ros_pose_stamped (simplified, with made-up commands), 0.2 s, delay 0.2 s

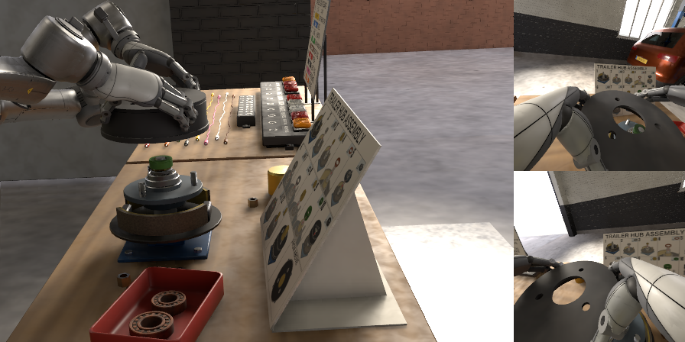R 573 31 242, -3 67 -74, 100 1 -3, 104, tips 7 -25 126, 16 133 123, 2 127 127, -12 119 128. L 567 152 245, 2 -66 -75, -100 -7 3, 104, tips 7 25 126, 16 -134 122, 2 -128 127, -13 -120 128. Base. Camera 789 -1104 487, -2 95 -30, 100 1 -4
right_pose: {position: {x: 0.5728, y: 0.0310, z: 0.2419}, orientation: {x: -0.662, y: -0.658, z: -0.242, w: 0.264}}
right_gripper: {position: 0.1037}
right_thumb: {thumb_x: 0.0070, thumb_y: -0.0251, thumb_z: 0.1257}
right_index: {index_x: 0.0157, index_y: 0.1335, index_z: 0.1228}
right_middle: {middle_x: 0.0020, middle_y: 0.1274, middle_z: 0.1274}
right_ring: {ring_x: -0.0122, ring_y: 0.1193, ring_z: 0.1284}
left_pose: {position: {x: 0.5673, y: 0.1525, z: 0.2448}, orientation: {x: 0.687, y: -0.634, z: 0.249, w: 0.251}}
left_gripper: {position: 0.1037}
left_thumb: {thumb_x: 0.0070, thumb_y: 0.0247, thumb_z: 0.1258}
left_index: {index_x: 0.0158, index_y: -0.1338, index_z: 0.1220}
left_middle: {middle_x: 0.0019, middle_y: -0.1283, middle_z: 0.1269}
left_ring: {ring_x: -0.0125, ring_y: -0.1201, ring_z: 0.1280}
base: {forward: 0.0000, left: 0.0000, turn_left: 0.000}

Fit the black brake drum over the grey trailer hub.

right_pose: {position: {x: 0.5839, y: -0.0237, z: 0.2514}, orientation: {x: -0.667, y: -0.654, z: -0.248, w: 0.258}}
right_thumb: {thumb_x: 0.0071, thumb_y: -0.0168, thumb_z: 0.1291}
right_index: {index_x: 0.0244, index_y: 0.1192, index_z: 0.1308}
right_middle: {middle_x: 0.0063, middle_y: 0.1219, middle_z: 0.1287}
right_ring: {ring_x: -0.0116, ring_y: 0.1184, ring_z: 0.1286}
left_pose: {position: {x: 0.5828, y: 0.0701, z: 0.2516}, orientation: {x: 0.682, y: -0.637, z: 0.256, w: 0.253}}
left_thumb: {thumb_x: 0.0071, thumb_y: 0.0160, thumb_z: 0.1289}
left_index: {index_x: 0.0250, index_y: -0.1198, index_z: 0.1295}
left_middle: {middle_x: 0.0068, middle_y: -0.1224, middle_z: 0.1294}
left_ring: {ring_x: -0.0115, ring_y: -0.1188, ring_z: 0.1281}
base: {forward: 0.0001, left: 0.0000, turn_left: 0.000}
